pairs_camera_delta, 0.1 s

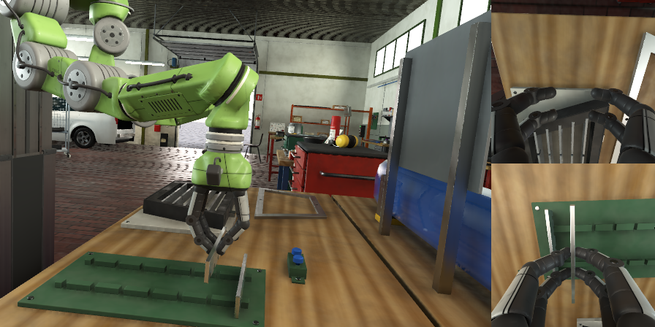R -46 128 582, -8 99 12, -99 -9 6, 1, tips 19 -8 146, 18 8 146, -18 8 146, -18 -9 146. L -98 10 1400, -8 99 13, 99 9 -6, 46, tips 18 31 131, 18 -31 131, -18 -31 131, -18 31 131. Base. Camera 288, 8 -99 -12

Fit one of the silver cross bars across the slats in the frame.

R: position x=-1 y=-10 z=+8 rotation rx=+0.1 ry=+1.6 rz=-0.2 grip=-1 thumb thumb_x=+0 thumb_y=+13 thumb_z=-6 index index_x=+0 index_y=-17 index_z=-9 middle middle_x=+0 middle_y=-20 middle_z=-11 ring ring_x=+0 ring_y=+19 ring_z=-10 | L: position x=-10 y=-3 z=+19 rotation rx=+0.3 ry=-2.9 rz=-0.3 grip=-1 thumb thumb_x=+0 thumb_y=+0 thumb_z=+0 index index_x=+0 index_y=+0 index_z=+0 middle middle_x=+0 middle_y=+0 middle_z=+0 ring ring_x=+0 ring_y=+0 ring_z=+0 | base forward=+0 left=+0 turn_left=+0.0
